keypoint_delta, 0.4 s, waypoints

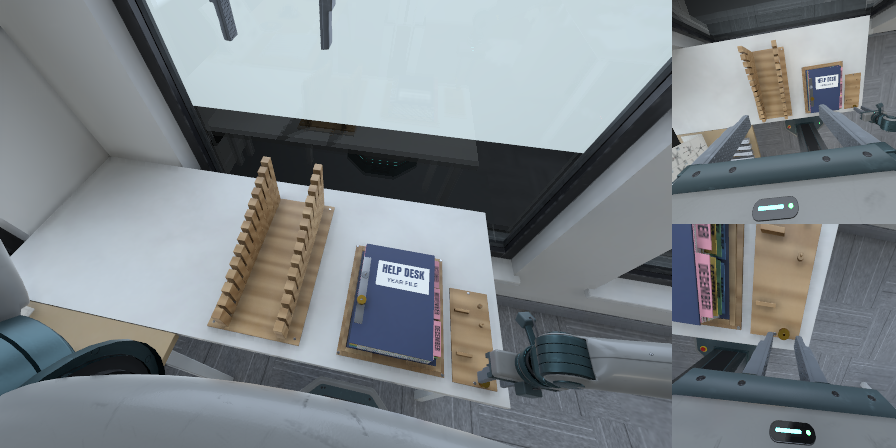R 373 763 87, 0 100 0, 98 0 -20, 40. L -82 163 437, 0 100 0, 98 0 -20, 128. Base. Head 12 54. Camera 819, 0 82 58, 100 0 0

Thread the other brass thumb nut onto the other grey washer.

R500542501499499499499500499 L500500500500500500500500500 B500500500
